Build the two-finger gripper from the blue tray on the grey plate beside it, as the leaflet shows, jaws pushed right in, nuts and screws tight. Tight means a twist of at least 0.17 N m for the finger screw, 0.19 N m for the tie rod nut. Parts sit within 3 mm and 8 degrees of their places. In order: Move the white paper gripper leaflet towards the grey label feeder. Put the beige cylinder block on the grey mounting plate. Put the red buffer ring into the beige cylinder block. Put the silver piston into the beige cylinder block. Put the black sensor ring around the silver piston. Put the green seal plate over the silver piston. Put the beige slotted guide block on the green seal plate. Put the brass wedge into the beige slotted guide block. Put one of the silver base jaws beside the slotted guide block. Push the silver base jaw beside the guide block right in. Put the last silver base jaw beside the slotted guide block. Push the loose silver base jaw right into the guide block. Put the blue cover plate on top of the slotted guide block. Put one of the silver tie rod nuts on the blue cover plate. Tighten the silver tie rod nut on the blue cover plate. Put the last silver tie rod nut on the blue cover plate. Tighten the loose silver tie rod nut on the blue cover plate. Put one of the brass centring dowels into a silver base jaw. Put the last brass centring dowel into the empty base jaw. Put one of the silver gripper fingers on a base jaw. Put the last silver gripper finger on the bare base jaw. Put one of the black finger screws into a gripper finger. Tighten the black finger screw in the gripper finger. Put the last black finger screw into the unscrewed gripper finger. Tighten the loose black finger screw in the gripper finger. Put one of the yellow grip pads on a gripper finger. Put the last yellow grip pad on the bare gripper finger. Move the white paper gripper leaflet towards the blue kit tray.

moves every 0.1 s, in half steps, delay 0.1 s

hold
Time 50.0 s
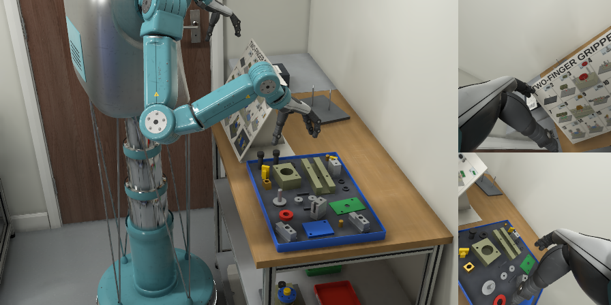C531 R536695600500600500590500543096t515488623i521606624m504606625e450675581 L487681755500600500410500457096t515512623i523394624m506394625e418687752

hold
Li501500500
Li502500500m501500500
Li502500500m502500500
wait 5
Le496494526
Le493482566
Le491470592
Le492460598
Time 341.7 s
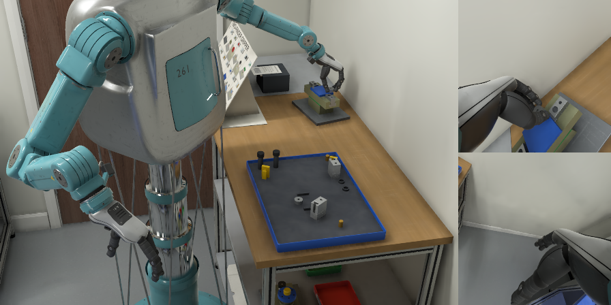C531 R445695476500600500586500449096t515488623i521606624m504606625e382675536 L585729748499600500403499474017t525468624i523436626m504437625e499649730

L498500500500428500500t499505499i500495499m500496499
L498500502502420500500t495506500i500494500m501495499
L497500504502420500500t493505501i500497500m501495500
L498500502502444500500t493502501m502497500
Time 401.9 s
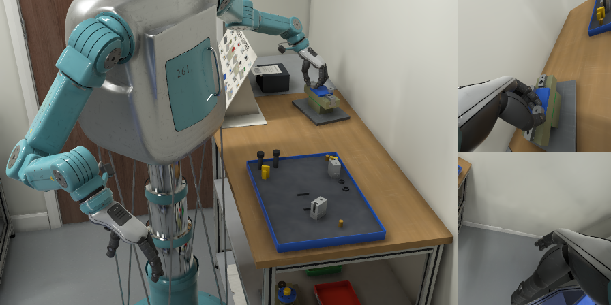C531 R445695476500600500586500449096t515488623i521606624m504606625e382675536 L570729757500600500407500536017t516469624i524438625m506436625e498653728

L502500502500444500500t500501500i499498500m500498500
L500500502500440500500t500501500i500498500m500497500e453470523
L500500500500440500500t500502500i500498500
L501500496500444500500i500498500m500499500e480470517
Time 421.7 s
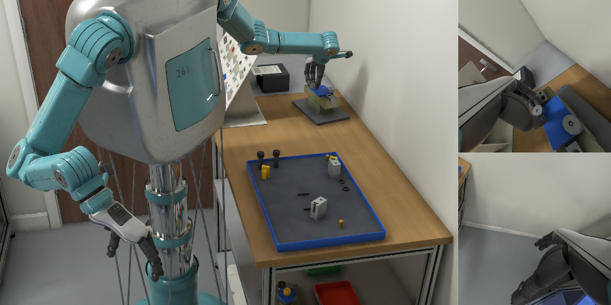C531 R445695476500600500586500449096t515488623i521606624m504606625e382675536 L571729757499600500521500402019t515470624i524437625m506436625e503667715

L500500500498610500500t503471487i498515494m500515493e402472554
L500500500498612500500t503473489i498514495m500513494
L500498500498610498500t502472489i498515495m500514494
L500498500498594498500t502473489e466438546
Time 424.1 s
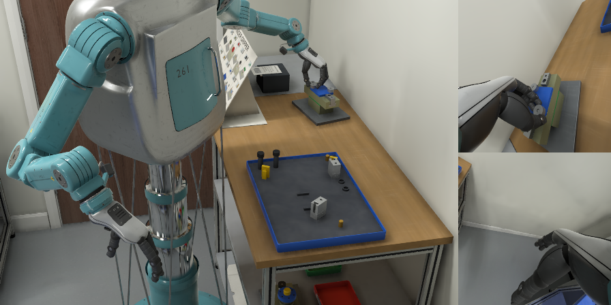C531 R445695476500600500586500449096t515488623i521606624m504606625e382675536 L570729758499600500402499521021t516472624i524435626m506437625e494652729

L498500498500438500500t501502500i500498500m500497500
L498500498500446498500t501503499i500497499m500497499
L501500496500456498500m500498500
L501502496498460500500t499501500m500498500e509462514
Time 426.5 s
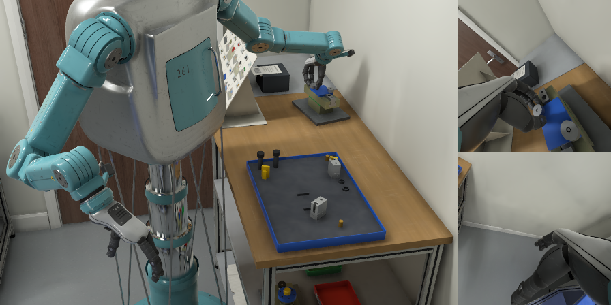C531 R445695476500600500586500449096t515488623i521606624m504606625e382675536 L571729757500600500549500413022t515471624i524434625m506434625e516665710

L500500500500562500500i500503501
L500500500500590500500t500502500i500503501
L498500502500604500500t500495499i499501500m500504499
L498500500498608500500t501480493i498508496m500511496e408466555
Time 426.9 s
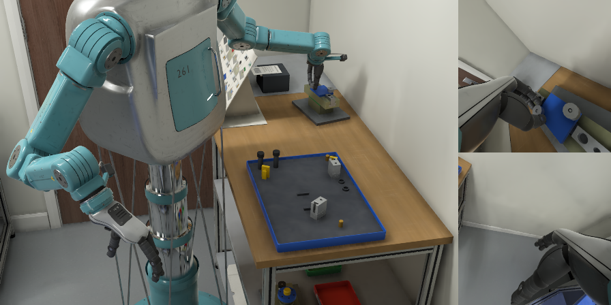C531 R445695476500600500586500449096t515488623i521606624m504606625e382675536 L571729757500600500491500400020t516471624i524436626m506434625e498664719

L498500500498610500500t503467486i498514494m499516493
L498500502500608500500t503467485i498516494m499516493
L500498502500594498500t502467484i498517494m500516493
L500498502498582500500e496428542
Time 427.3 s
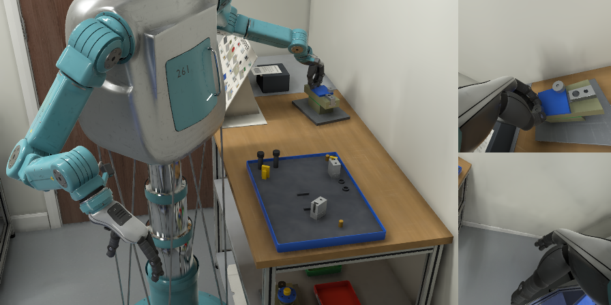C531 R445695476500600500586500449096t515488623i521606624m504606625e382675536 L570730757499600501425500434014t520466623i524437625m505437624e485654729

L502498500498572500500t497470486i497516494e515426536
L502498500498560500500t496474489i497514495m500513495e522448523
L502498500500548498500t494481493i497510497m500509497e517476509
L502498500500544500500t493482493e509502498
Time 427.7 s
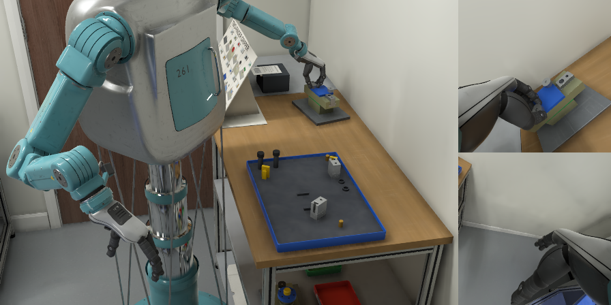C531 R445695476500600500586500449096t515488623i521606624m504606625e382675536 L570730757499600500404499473014t521466623i524437625m505438624e488643734

L504498503500542500500m501508497
L504498503500544500500t492483493i499509497m501507497e502546478
L502498502500554500500
L502500502500566500500t489483493i499507497
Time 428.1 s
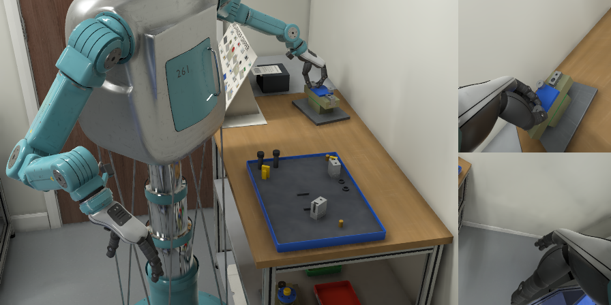C531 R445696476500600500586500449096t515488623i521606624m504606625e382675536 L570730757499600501400499500014t522467623i524438625m505438624e489648732

L502500502498570500500t489481493m501508497
L502498502498548500500t489479492i498508498
L502498500500522500500t489476490i499510497m500510496
Lt488476490
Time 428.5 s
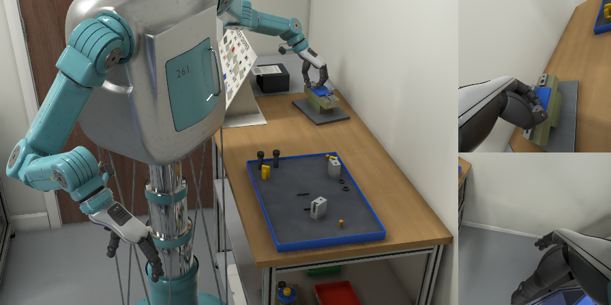C531 R445695476500600500586500449096t515488623i521606624m504606625e382675536 L570730757500600500407500538014t523466623i523438625m506438624e500653727

L502498500500502500500t487478491m500510496
Lt486480491i498509497m501509496
Lt486481492i498507498
L504498503500496500500t494490497i499504499m500505498
L504498503500482500500t499499500i501501500m499501500
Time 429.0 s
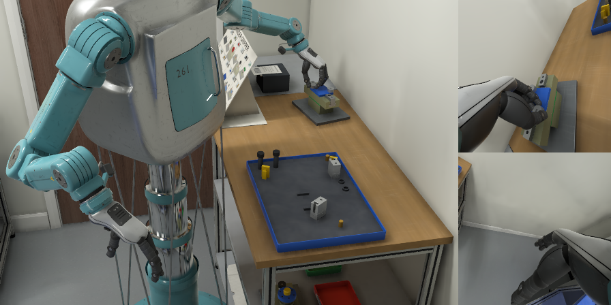C531 R445695476500600500586500449096t515488623i521606624m504606625e382675536 L570730757500600500407500538014t522466624i524438625m506437624e500653727

L502500502500466502500t500501500i501499500m499499500
L502500502500452502500i500498500m500498500
L499500504500442500500t499501500i500498500m500497500
L500500502500440500500t498501500i500497500m500497500
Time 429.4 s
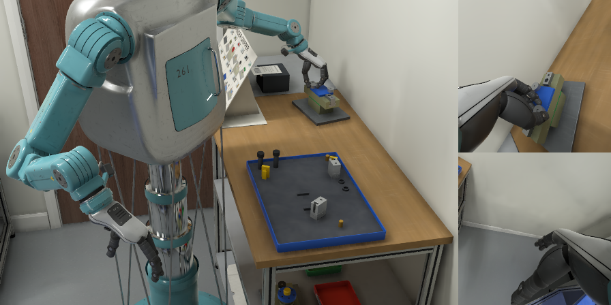C531 R445695476500600500586500449096t515488623i521606624m504606625e382675536 L570729758499600500401499511019t524469624i525436625m505436625e490651730

L498500498500442500500t498501499i500497500e478468520
L501500496500446498500e478494506
L500500498498448498500i500501500
L500500500498442500500e480546476
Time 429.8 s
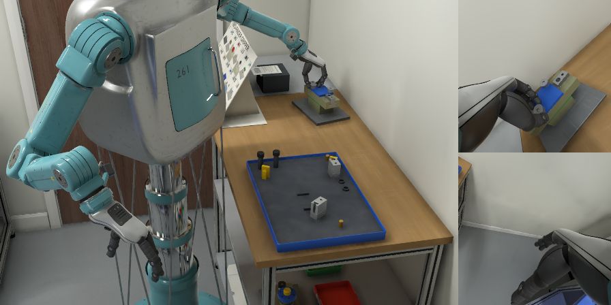C531 R445695476500600500586500449096t515488623i521606624m504606625e382675536 L570729757499600500404499471023t522471623i525433625m505433625e486649732

L500500502500428500500
L499500504502416500500t498502501i499500500
L498500502502406500500t496503501i499499500m501499500
L496500499502410500500
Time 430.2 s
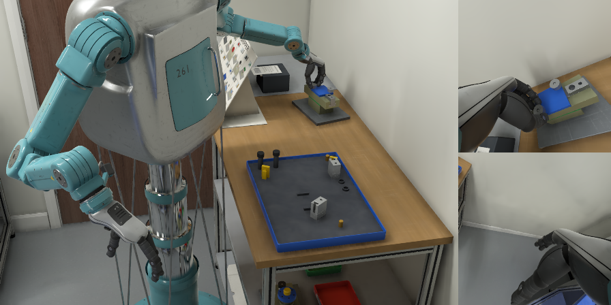C531 R445695476500600500586500449096t515488623i521606624m504606625e382675536 L570729758500600499433499426024t521472624i524434625m505433625e486663723

L498500500502444500500t497501500i500499500
Lt498501500i500499500
Lt498501500
Lt498501500i500499500
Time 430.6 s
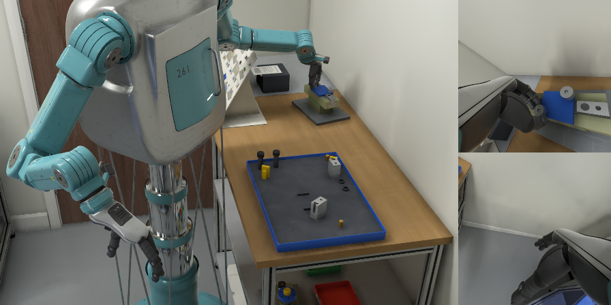C531 R445695476500600500586500449096t515488623i521606624m504606625e382675536 L570729758500600500461500408026t517474624i524433625m506432625e489667719

Lt498500500i499500500
Lt501483499i498509500
hold
Lt502482498i499509500m500499501
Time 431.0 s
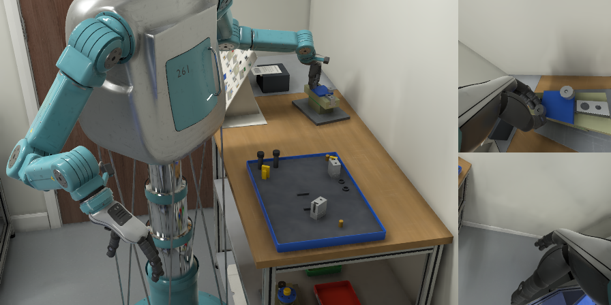C531 R445695476500600500586500449096t515488623i521606624m504606625e382675536 L570729757500600500461500408021t516470625i523435626m506432625e490667719

Lt502478496i498510499
Lt502473492i498512498
Lt503470490i498513497
Lt503470490
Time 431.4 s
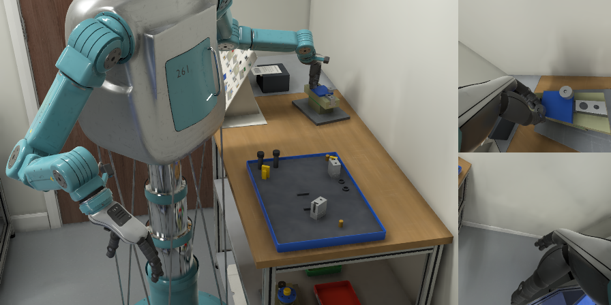C531 R445696476500600500586500449096t515488623i521606624m504606625e382675536 L570729757500600500461500408019t513466626i522434628m506431626e489667719

Lt504470490
Lt504469489
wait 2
L498504508502512500500
L497504507502526500500
L497502507500532500500
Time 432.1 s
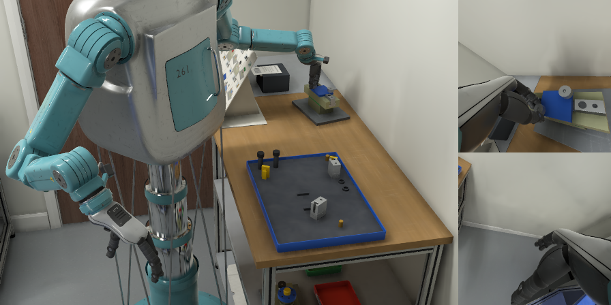C531 R445696476500600500586500449096t515488623i521606624m504606625e382675536 L570729757500600500458500409018t513465626i521433628m506431626e489666720

L498502508500534500500e481476523
L498504508500534500500
L500504508500534500500
L500504508500534500500
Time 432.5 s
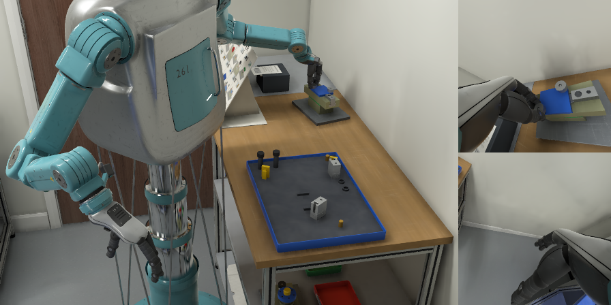C531 R445696476500600500586500449096t515488623i521606624m504606625e382675536 L569729757500600500436500423018t517464626i521432628m506431626e483661724

L501502506500534500500
L501502504500532500500
L503504505500530500500
L503502505500520500500
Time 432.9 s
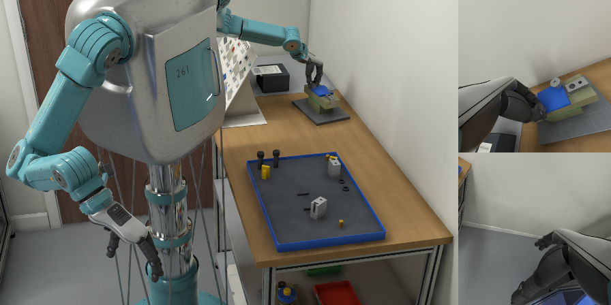C531 R445696476500600500586500449096t515488623i521606624m504606625e382675536 L569729757500600500420500440018t520464626i520431628m506431626e482656728

hold
hold
L501502506500510500500
L501502506502520500500
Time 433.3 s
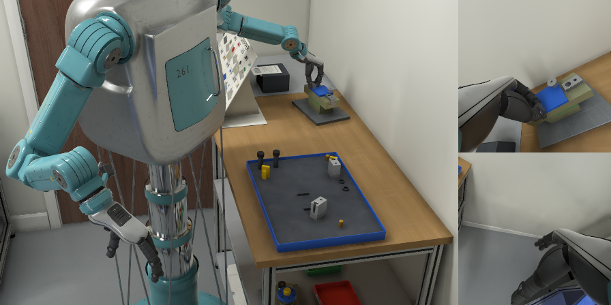C531 R445696476500600500586500449096t515488623i521606624m504606625e382675536 L569729757500600500416500446017t520463626i521431628m506431626e482655729

L501502506502524500500
L501502506500524500500
L501502506500522500500t492493495
L501502506500520500500t488496496
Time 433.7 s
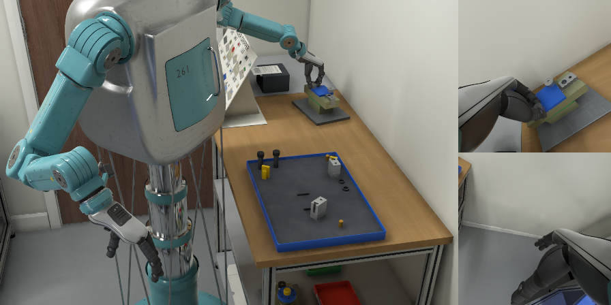C531 R445696476500600500586500449096t515488623i521606624m504606625e382675536 L569729757500600500408500460017t521463626i521431628m506431626e483650732

Lt486497495
L497502506502506502500t486489493
Lt490480491
Lt498470488
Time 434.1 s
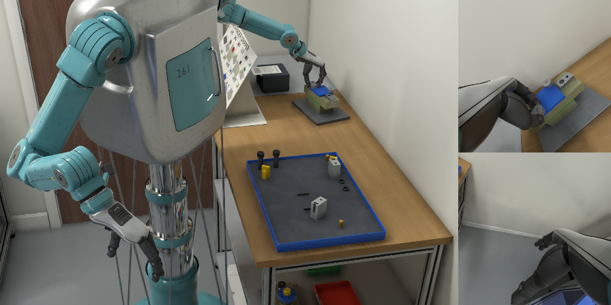C531 R445695476500600500586500449096t515488623i521606624m504606625e382675536 L570729757500600500406500467017t507465623i521434628m506431626e485648732

L493500503500500500500
L494502501
Lt503495498
L492500500t499502501i500506499
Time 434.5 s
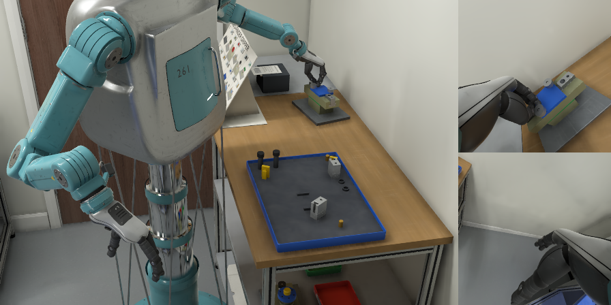C531 R445695476500600500586500449096t515488623i521606624m504606625e382675536 L570729758501600500406501467000t507439613i521435628m506431626e485648732

L492494500t497506502i500499500
L493490503t497506502i500499500m500499500
L497490506t498505502i499499500m500498500
L501492504500498500500t499504501i499500499m500497500e496506497
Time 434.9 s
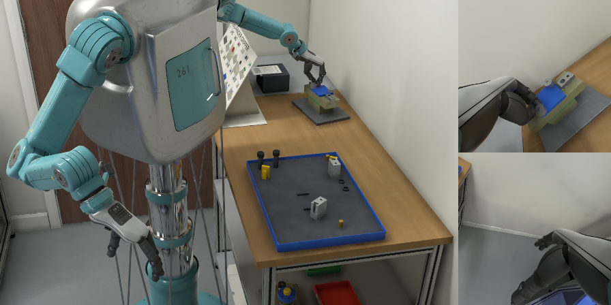C531 R445695476500600500586500449096t515488623i521606624m504606625e382675536 L569728758500600500406500467000t505444614i522432628m506431626e484648733

L504496501500492500500t500504501i499499499m500496500e494520491
L503498496500478500500t503516505i500494498m500495500
L501498496500462500500t507520507i502497499m500498500
L501500496500440500500t508520507i502500499m500501500
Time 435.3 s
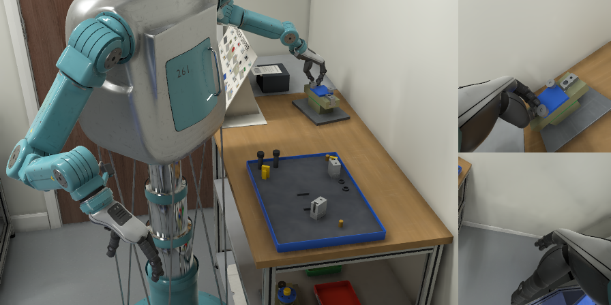C531 R445695476500600500586500449096t515488623i521606624m504606625e382675536 L570727758500600500410500457013t506455618i521429626m506426626e482653730

L501502496500416500500t507514504i502503499m500503499
L500506498502402500500t504508502m500504499
L502508498502400500500t503505501i501502500m500504500
L503510496502418500500
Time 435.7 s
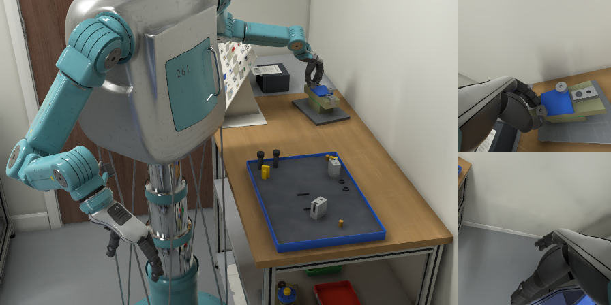C531 R445695476500600500586500449096t515488623i521606624m504606625e382675536 L570728757500600500451500413027t514472624i523431625m506429625e488667720

L501508496502446500500e546518474
L498506498500470500500
L500502500500488500500
L500502500
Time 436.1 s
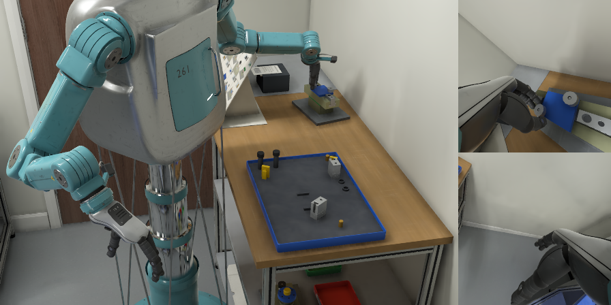C531 R445695476500600500586500449096t515488623i521606624m504606625e382675536 L570729757501600500485500401028t515474624i524432626m506431625e495669716

hold
hold
Lt500495500i500506500m500506500
Lm500510500
Lt500495500i500507500m500505500
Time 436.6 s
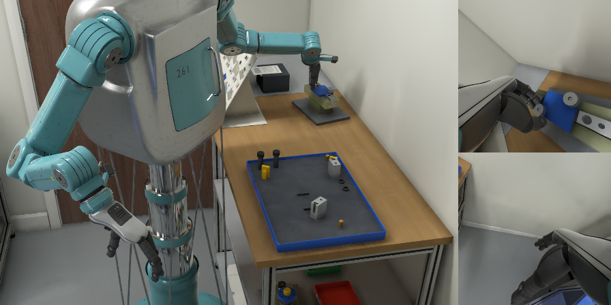C531 R445695476500600500586500449096t515488623i521606624m504606625e382675536 L570729757500600500485500401026t515473624i524433626m506433626e495669716

Lt500496500i500501499m500505500
Lt501487496i499509497m500506497
Lt503474489i497516494m500513493
Lt504469486i497519493m499515492
Lt503476490i497516494m499511494
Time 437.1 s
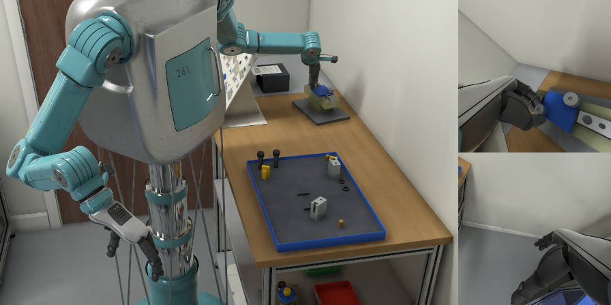C531 R445695476500600500586500449096t515488623i521606624m504606625e382675536 L570729757500600500485500401015t515468624i524436626m506439625e495669716

L500498500500510500500i497516495
L500498502500528502500m500511495
L500498502500546502500t503475490i497517494
L502498502500556500500
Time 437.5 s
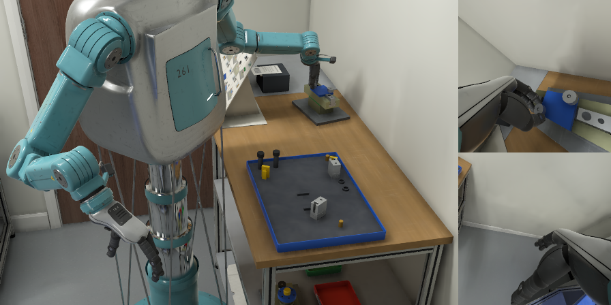C531 R445695476500600500586500449096t515488623i521606624m504606625e382675536 L570730757499600500476500403015t516468623i524436626m505440624e493668717

L502498502500560498500t500471487i497520493m500511494
L502498500500560500500t499468485i496521492m500512494
L504498501498560500500t499466484i496522491e479456537
L504498499498562500500i496524491m500508496
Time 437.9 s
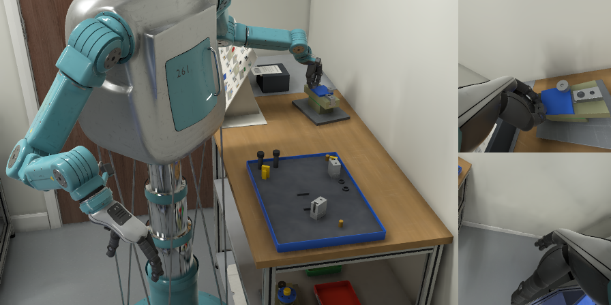C531 R445695476500600500586500449096t515488623i521606624m504606625e382675536 L569730758499600501434500424012t518467623i524435626m505445623e484661725

L504498499500548500500
L505498497500524498500t499467484m501506497
hold
L505498497498502500500t497469485i495523491m501505497
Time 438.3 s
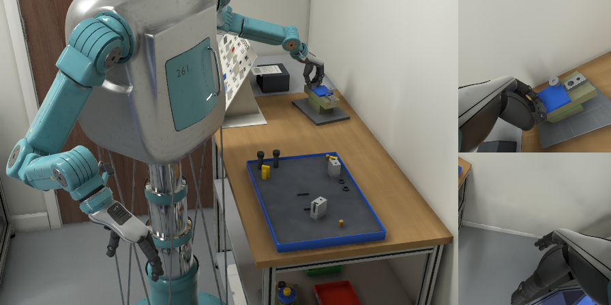C531 R445695476500600500586500449096t515488623i521606624m504606625e382675536 L569730758500600501417500445012t520467623i526435626m505446623e483656728

Lt496470486m500504498
Lt495471487i494522491m500503498
Lt497478492i495517495m500502499
L505498495500496500500t498492498i499506499m500501500
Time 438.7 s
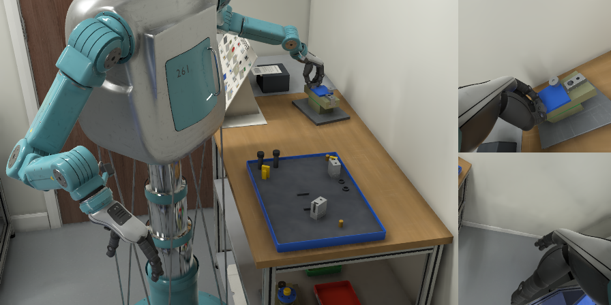C531 R445695476500600500586500449096t515488623i521606624m504606625e382675536 L569730758499600501417500445012t520467623i525434626m505446623e483656728

L505498495500486500500t500501500i501500500m501500500
L505498495498470500500t500501500i501499500m501499500
L505500495498454500500t500501499i501499499m500498499
L503500493500438500500t500501499i501498499m500497499
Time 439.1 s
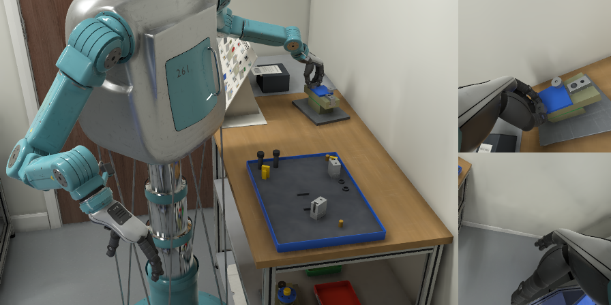C531 R445695476500600500586500449096t515488623i521606624m504606625e382675536 L569729758499600500426499433016t520470624i526433627m506444623e483658726

L503498493500424498500t500504499i500495499m500492500
L503498494500418498500t498505500i498498500m501490501e550538461
L501500496500422500500t496504501m501490502
L500500500502448500500t496501501i498502500m501493502
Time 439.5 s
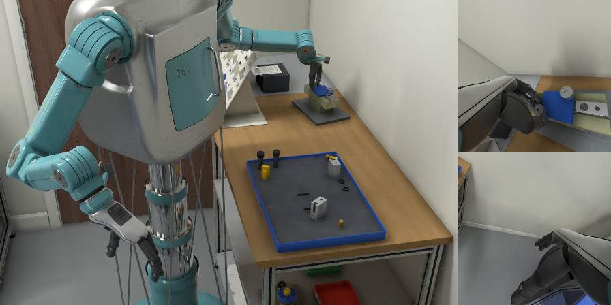C531 R445695476500600500586500449096t515488623i521606624m504606625e382675536 L570729757500600500475500403029t518475623i525430626m506433624e493668717

Lm500498501
L498500500m500501500
Lm500502500
hold
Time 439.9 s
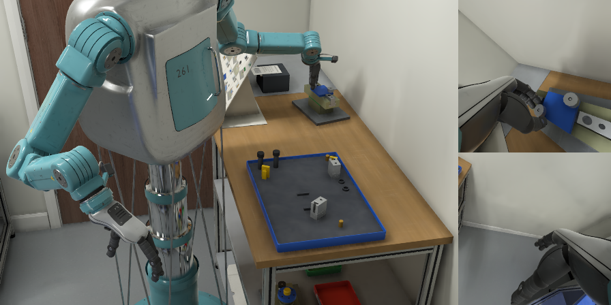C531 R445695476500600500586500449096t515488623i521606624m504606625e382675536 L570729757500600500484500401028t515475624i524431626m506431625e495669716

L500502500
Lt500498500i500503500m500503500
Lt500493500i500506500m500508500
Lt500491500m500505500
Lt500496500m500505500
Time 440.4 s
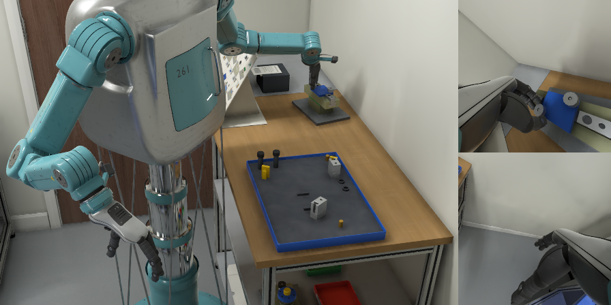C531 R445695476500600500586500449096t515488623i521606624m504606625e382675536 L570729757500600501484501401020t516471624i524435626m506436625e495669716

Lt500496499i499505499m500503499
Lt502481493i498512496m499510495
Lt504468486i497518493m499515492
Lt504465483i497520492m499516492
L500498500500502500500t505465483i496521492
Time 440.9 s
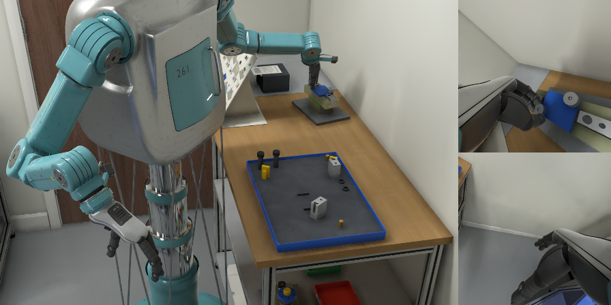C531 R445695476500600500586500449096t515488623i521606624m504606625e382675536 L570729757500600500484500401014t515468624i525436625m506440624e495669716

L500500500498518500500
L502500502498538500500m500515493
L502500502498552500500
L502500502500558500500
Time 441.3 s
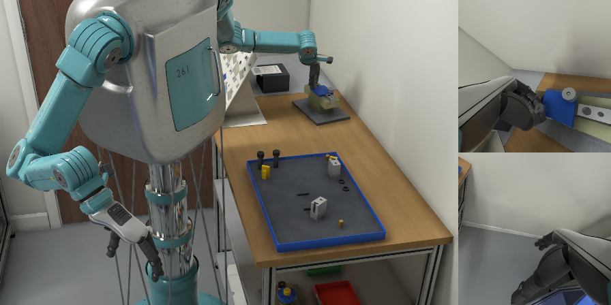C531 R445695476500600500586500449096t515488623i521606624m504606625e382675536 L569729757500600500467500406014t518468624i523435626m506442624e492668717

L504500501500562500500t500466483i497523491m499512494
L506500499498562500500e473460535
L506498499498562500500t495467484m500509495
L504498501500558500500
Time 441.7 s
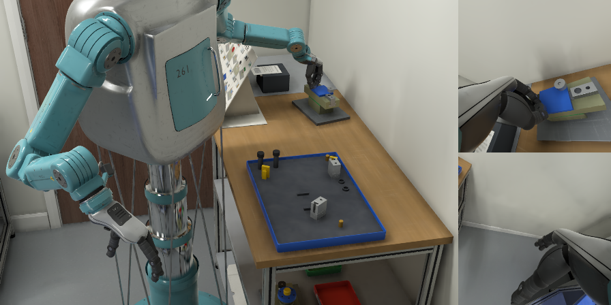C531 R445695476500600500586500449096t515488623i521606624m504606625e382675536 L569730758499600500426499432011t525466623i523434626m505446623e483660726

L504498499500536498500t491468485m501506497
Lt490468484i498525490m500503498
L507498495498504500500t492469485m500501499
Lt493470486i498524491
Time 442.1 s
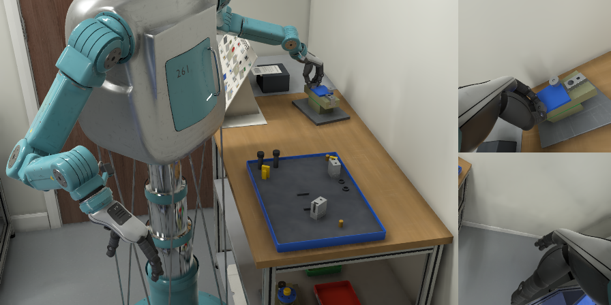C531 R445695476500600500586500449096t515488623i521606624m504606625e382675536 L569730758500600500417500444011t519466623i524434626m505447622e483656728

Lt494471487m500501500
Lt499474489i496523492
L504498491500498500500t506493498i498510497m500501500
L498498489500490500500t507510504i501496501
